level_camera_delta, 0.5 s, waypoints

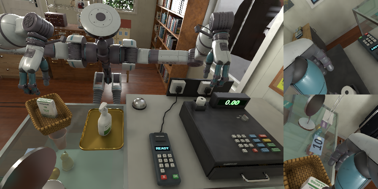R -405 386 550, 0 100 0, -9 0 -100, 53, tips 21 21 153, 30 95 154, 6 95 154. L 347 294 595, 0 100 0, -10 0 99, 58, tips 22 -19 153, 30 -97 155, 6 -97 154. Camera 573, 6 57 82, 99 -11 0

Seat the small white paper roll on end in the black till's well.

done
